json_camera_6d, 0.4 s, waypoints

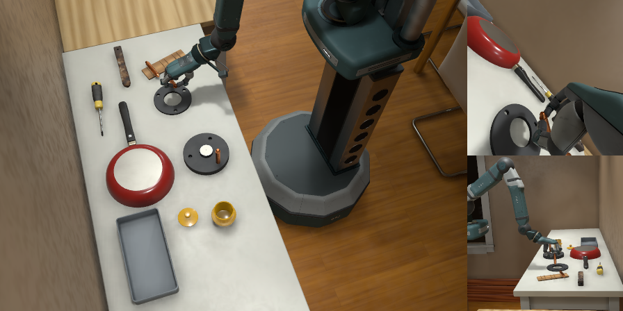R -191 -219 1542, -31 46 83, -90 14 -41, 2, tips 19 33 107, 19 57 108, 7 43 65. Base. Camera 1293, 2 -50 -87
{"arm": {"position": [-0.191, -0.219, 1.542], "rotation": [0.307, 0.876, -0.371, -0.899, 0.140, -0.415], "gripper": 0.002, "thumb": [0.019, 0.033, 0.107], "index": [0.019, 0.057, 0.108], "middle": [0.007, 0.043, 0.065]}, "base": [0.000, 0.000, 0.000]}

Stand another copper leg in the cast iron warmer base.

{"arm": {"position": [-0.166, -0.142, 1.471], "rotation": [0.171, 0.638, -0.751, -0.946, -0.106, -0.306], "gripper": 0.000, "thumb": [0.020, 0.051, 0.096], "index": [0.022, 0.039, 0.095], "middle": [0.007, 0.044, 0.063]}, "base": [0.000, 0.000, 0.000]}
